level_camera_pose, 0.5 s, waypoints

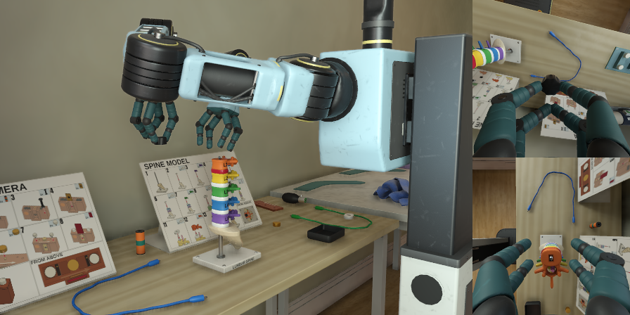R -56 135 1183, -23 94 -25, -74 0 67, 58, tips 19 -37 131, 19 37 131, -19 37 131, -19 -37 131. L -187 98 1023, -7 100 5, -52 0 -85, 21, tips 18 18 130, 19 -19 130, -19 -5 126, -19 5 126. Base. Camera 466, 0 15 99, 100 1 0
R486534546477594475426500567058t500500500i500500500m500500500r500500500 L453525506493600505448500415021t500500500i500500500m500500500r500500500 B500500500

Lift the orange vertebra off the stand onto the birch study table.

Rt500500499r500500499 L454525506493600505448500415006t500477489i500534481m500518489r500482489
